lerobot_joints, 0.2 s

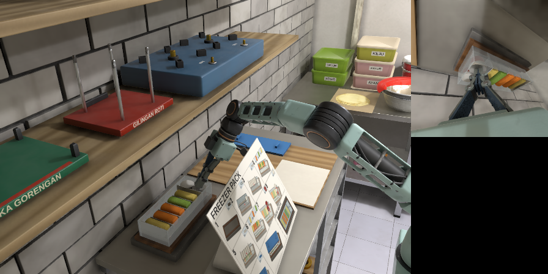R joints -16 49 -47 73 68 67 92, 717 -5 115, 37 36 -86, -71 71 -1, 0. Torso joints 341. Base. Camera 168 881 825, 45 -77 -46, -87 -48 -5
{"j1.pos": -15.9, "j2.pos": 49.3, "j3.pos": -46.8, "j4.pos": 72.9, "j5.pos": 68.0, "j6.pos": 67.2, "j7.pos": 92.2, "grip.pos": 0, "t1.pos": 340.6, "forward.pos": 0.0, "left.pos": 0.0, "turn_left.pos": 0.0}

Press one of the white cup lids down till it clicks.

{"j1.pos": -15.9, "j2.pos": 50.2, "j3.pos": -46.5, "j4.pos": 72.3, "j5.pos": 67.5, "j6.pos": 67.1, "j7.pos": 92.9, "grip.pos": 0, "t1.pos": 339.5, "forward.pos": 0.0, "left.pos": 0.0, "turn_left.pos": 0.0}
